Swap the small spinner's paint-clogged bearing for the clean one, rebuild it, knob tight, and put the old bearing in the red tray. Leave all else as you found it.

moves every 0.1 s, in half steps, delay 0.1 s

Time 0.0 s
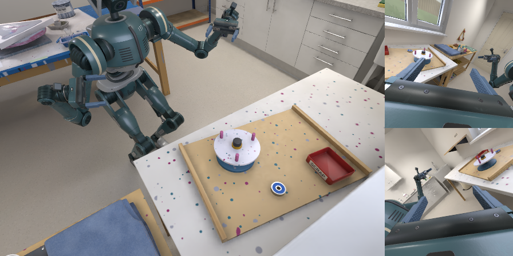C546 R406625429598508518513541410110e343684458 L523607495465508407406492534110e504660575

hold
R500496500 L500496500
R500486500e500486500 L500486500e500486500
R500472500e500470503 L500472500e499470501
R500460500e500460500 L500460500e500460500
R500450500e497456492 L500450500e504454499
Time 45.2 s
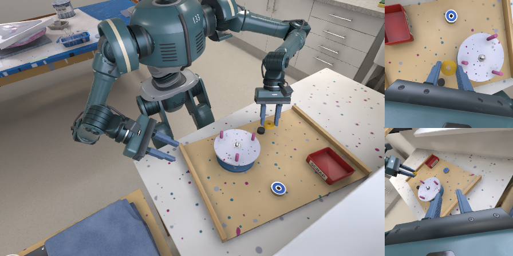C546 R484623345580560495479519404035e396639385 L564644392499593462400500503037e600598478

R589536508493492533500e582482441 L560576522501480499500
R591532518493492533500e594482449 L531596511500484500500
R590528528495494531500e600482460 L511600503499488499500
R585528538496494527500e596488476 L501584501499492499500
R581530545495494523500e589492489 L499562501500494500500
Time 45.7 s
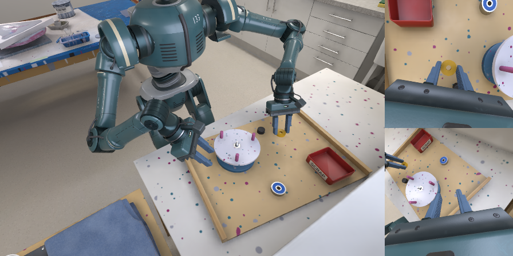C546 R508633348558581496483507402035e419634370 L577664396506593463401500485037e599604487

R577532552496494518500e582496499 L499542501
R570532554497496517500e578498506 L500526500
R557526544497496514500e562496507 L500510500
R542520532499498510500e540490499 L500508500
R521512515499500504500e518490495
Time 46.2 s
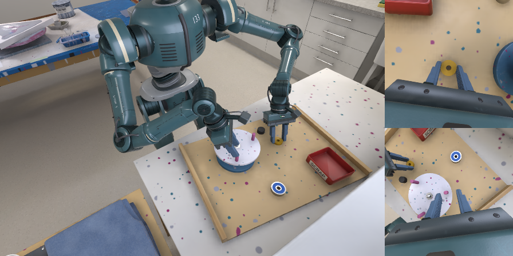C546 R528641362543590495487501401035e441632370 L577674397507593463402500483037e598608486

R507504504
hold
hold
hold
hold
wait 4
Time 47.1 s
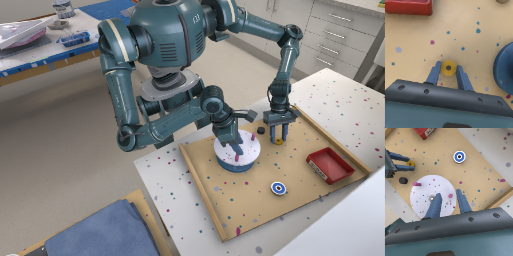C546 R531643364541591495487500401035e443631369 L577674397507593463402500483037e598608486

R501502499
hold
hold
R501500499
L500500500500500500500
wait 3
R497520503 L500500500500500500512
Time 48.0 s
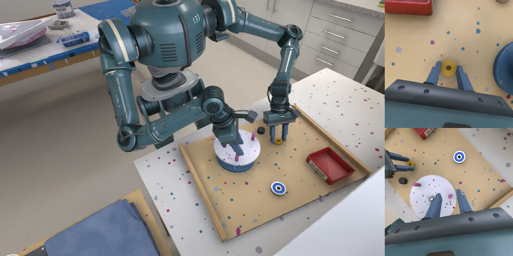C546 R531643364541591495487500401035e443631369 L577674397507593463402500483037e598608486

R496542504
R496556501
R499558499
R500548500
R500532500
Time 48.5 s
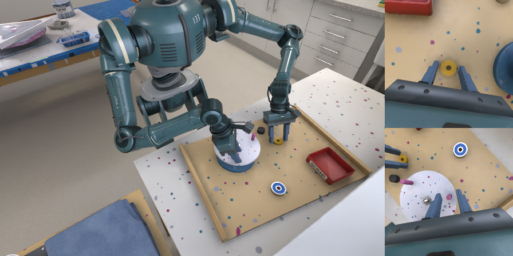C546 R531655364541591495488500401035e439635372 L577674397507593463402500483049e598608486

R499516501
hold
R500500500
R500500500500500500464
hold
hold
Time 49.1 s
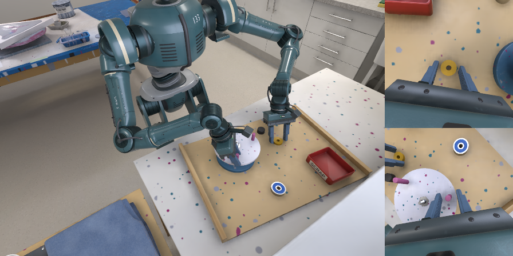C546 R530658364541591495488500401035e438636373 L577674397507593463402500483049e598608486

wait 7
R500498500
hold
hold
hold
R500482500
